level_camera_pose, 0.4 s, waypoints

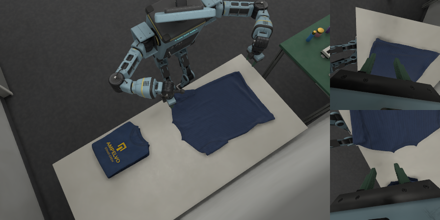R -42 1377 577, 2 100 0, 41 -1 -91, 51. L 519 1378 874, -1 100 0, 49 1 -87, 51. Base. Camera 1623, -5 93 36, 100 5 0
R489844394502600500541499409051 L630845468499600500549501413051 B500500500

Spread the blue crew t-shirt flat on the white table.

R495870426502600500527500404054 L623870476499600501545501411054
